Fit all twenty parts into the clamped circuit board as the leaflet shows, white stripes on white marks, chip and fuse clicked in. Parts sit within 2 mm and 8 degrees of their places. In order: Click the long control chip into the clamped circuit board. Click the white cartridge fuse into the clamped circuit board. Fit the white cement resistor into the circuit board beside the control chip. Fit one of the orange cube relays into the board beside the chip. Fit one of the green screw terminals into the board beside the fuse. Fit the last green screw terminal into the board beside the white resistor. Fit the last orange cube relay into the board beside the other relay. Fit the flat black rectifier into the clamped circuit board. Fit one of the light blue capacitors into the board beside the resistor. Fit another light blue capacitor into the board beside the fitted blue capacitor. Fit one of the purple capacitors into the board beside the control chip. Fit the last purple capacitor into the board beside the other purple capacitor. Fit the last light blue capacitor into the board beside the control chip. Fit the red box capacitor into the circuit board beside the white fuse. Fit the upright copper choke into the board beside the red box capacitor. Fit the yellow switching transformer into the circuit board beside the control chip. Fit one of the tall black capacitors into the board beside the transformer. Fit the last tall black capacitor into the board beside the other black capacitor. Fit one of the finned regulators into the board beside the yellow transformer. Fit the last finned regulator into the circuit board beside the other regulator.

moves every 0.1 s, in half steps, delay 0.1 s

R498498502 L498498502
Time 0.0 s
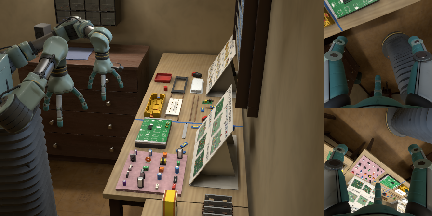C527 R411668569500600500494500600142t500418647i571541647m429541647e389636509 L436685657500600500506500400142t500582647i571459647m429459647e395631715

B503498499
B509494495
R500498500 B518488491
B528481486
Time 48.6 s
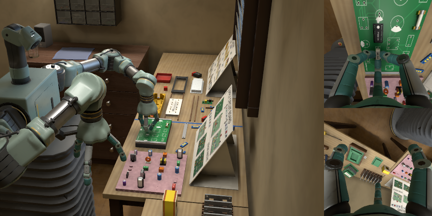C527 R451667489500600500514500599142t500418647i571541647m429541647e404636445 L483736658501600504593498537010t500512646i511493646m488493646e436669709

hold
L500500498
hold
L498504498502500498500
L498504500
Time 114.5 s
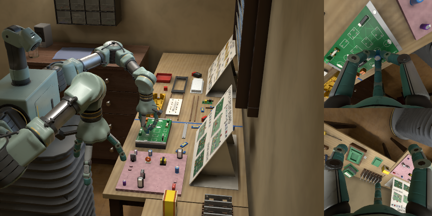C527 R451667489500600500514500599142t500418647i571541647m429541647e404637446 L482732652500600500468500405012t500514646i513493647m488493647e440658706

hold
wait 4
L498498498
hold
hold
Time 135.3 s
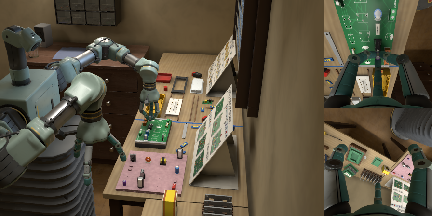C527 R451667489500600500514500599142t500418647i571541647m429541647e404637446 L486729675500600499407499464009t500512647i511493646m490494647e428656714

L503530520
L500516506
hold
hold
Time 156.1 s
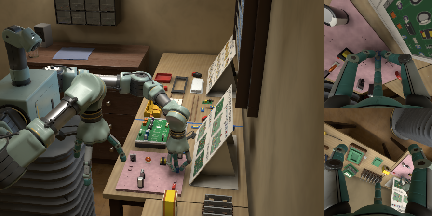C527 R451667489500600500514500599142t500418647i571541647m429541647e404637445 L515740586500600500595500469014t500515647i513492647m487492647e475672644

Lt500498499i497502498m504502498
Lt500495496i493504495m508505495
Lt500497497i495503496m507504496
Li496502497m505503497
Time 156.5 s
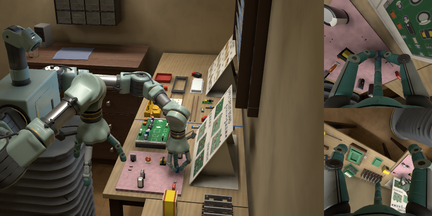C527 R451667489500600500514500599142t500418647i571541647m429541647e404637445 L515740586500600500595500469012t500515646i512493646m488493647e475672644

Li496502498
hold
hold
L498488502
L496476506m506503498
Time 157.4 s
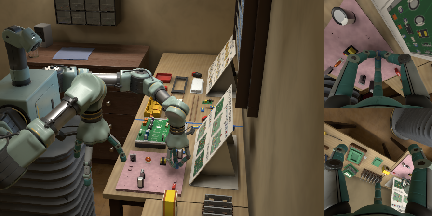C527 R451667488500600500514500599142t500418647i571541647m429541647e404637446 L513733589500600500597500475013t500515646i512493646m488493647e474667651

L433452632500428500500t500496498i494503497m506504497
L428474644500420500500t500495498m507504497
L426490648500416502500
L424498650500414502500
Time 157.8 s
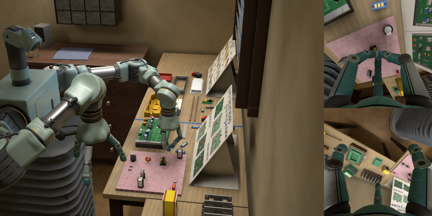C527 R451667489500600500514500599142t500418647i571541647m429541647e404637445 L503725610501600500599499514012t500515646i512493646m488493647e466666675

L424498650500414502500
L424498650500414502500
L424498650500416502500
L424498650500416502500
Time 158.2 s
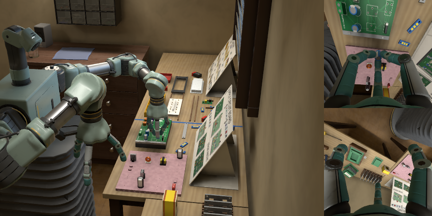C527 R451667489500600500514500599142t500418647i571541647m429541647e404637445 L492725634501600500581500559012t500515646i512493646m488493647e451668696

L426506646500418502500
L431514636500422500500
L444530611502436500500
L456540582502452502500
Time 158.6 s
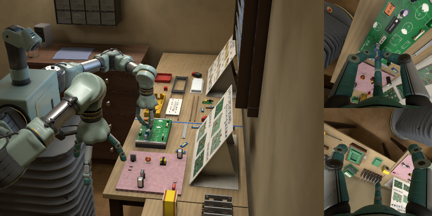C527 R451667489500600500514500599142t500418647i571541647m429541647e404637446 L481726655500600500551500586012t500515646i512493646m488493647e436668709

L475538547
L487528523
L494516506500496500500
L498506502
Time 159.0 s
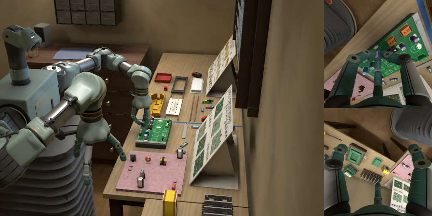C527 R451667489500600500514500599142t500418647i571541647m429541647e404637446 L476733666499600500532500595012t500515646i512493646m488493647e426670715

hold
hold
hold
hold
hold
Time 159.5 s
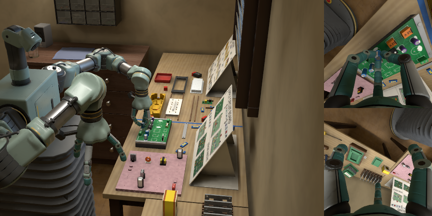C527 R451667489500600500514500599142t500418647i571541647m429541647e404637446 L476733666500600500532500595012t500515646i512493646m488493647e426670715

hold
L498498496
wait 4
L498498498500502500500
L498500498502504500500
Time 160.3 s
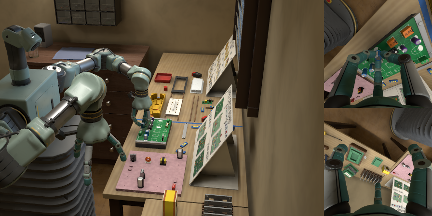C527 R451667489500600500514500599142t500418647i571541647m429541647e404637446 L476734666500600500532500595012t500515646i512493646m488493647e426670715

L498502498
hold
L498502500500502500500
L498504500
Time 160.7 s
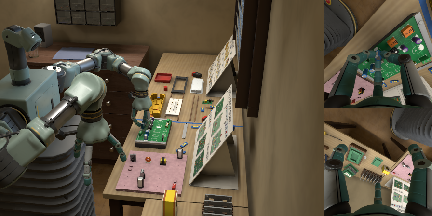C527 R451667489500600500514500599142t500418647i571541647m429541647e404637446 L476734665500600501533499594012t500515646i512493646m488493647e426670715

L498506500
L498506500
L498504500
hold
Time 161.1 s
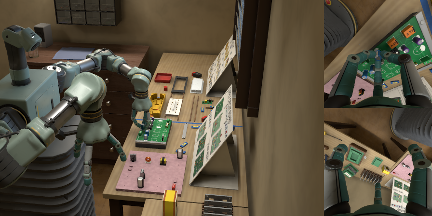C527 R451667489500600500514500599142t500418647i571541647m429541647e404637446 L476735665499600501534499594012t500515646i512493646m488493647e426671715

hold
hold
L498500500
L498502500t500496498i496502498m506503497
Lt500499499i499501499m502501499
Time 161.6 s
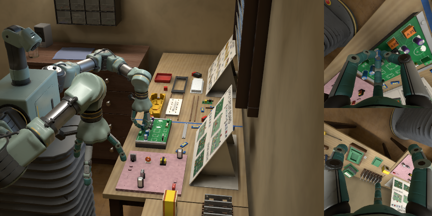C527 R451667489500600500514500599142t500418647i571541647m429541647e404637446 L476736666500600501534499594012t500515646i512493646m488493647e426671715

Lt500501500i501500500m499500500
Lt500502500i502499500m498499500
Lt500502500m498499500
hold
Li501499500m498499500
Li501499500
Li501499500
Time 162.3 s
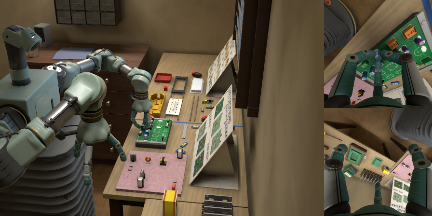C527 R451667489500600500514500599142t500418647i571541647m429541647e404637446 L476736666500600501534499594018t500517646i515492646m485491647e426671715

Li501499500
Lt500501501
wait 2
L498490500
L498480498
L500466498
L502456492500502500500
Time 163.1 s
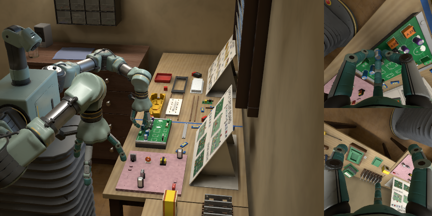C527 R451667489500600500514500599142t500418647i571541647m429541647e404637446 L476735666500600501534499594020t500519647i516491646m484491647e426671715

L507462474500506500500
L515474445500512500500
L527488408500520500500
L539494376500528500500
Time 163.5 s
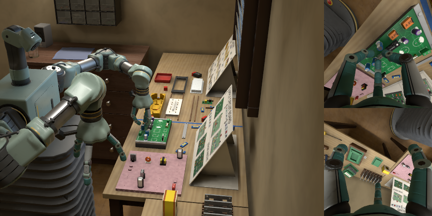C527 R451667489500600500514500599142t500418647i571541647m429541647e404637446 L478729659500600501539500592020t500519647i516491646m484491647e432670711

L546496353500532500500
L548496343500534500500
L547496341500536498500
L547496341500536498500
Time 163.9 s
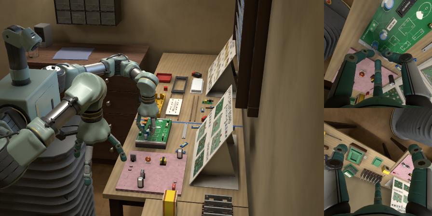C527 R452667489500600500514500599142t500418647i571541647m429541647e404637446 L485729638499600501553500585020t500519647i516491646m484491647e447672700

L547498341498536498500
L547498341498536500500
L549498341498536500500
L547498341500536500500
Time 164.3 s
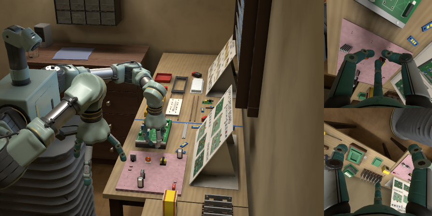C527 R451667489500600500514500599142t500418647i571541647m429541647e404637446 L493729612500600501569500572020t500518647i516491646m484491647e464673679

L547498341500536498500
L547496341498536498500
L548502343498534498500
L548510345498534498500
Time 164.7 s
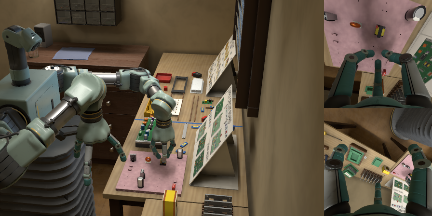C527 R451667489500600500514500599142t500418647i571541647m429541647e404637446 L501730586499600501583500556020t500518647i516491646m484491647e474672654

L546526355498532498500
L539538372500530498500
L527536406500522498500
L517528441498514498500
